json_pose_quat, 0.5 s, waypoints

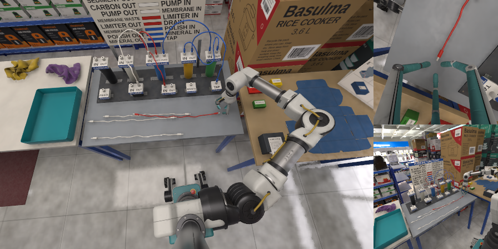R 571 -322 820, 0 0 -100, 100 -8 0, 32, tips 0 -23 200, 19 11 199, -20 11 199. Base. Camera 156 -18 1739, 35 -5 -93, -16 -99 0
{"arm": {"position": [0.571, -0.322, 0.820], "rotation": [0.000, 0.736, 0.677, 0.000], "gripper": 0.032, "thumb": [0.000, -0.023, 0.200], "index": [0.019, 0.011, 0.199], "middle": [-0.020, 0.011, 0.199]}, "base": [0.000, 0.000, 0.000]}

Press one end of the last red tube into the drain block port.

{"arm": {"position": [0.577, -0.286, 0.776], "rotation": [-0.002, 0.709, 0.706, -0.001], "gripper": 0.033, "thumb": [0.000, -0.024, 0.200], "index": [0.019, 0.012, 0.198], "middle": [-0.020, 0.011, 0.200]}}
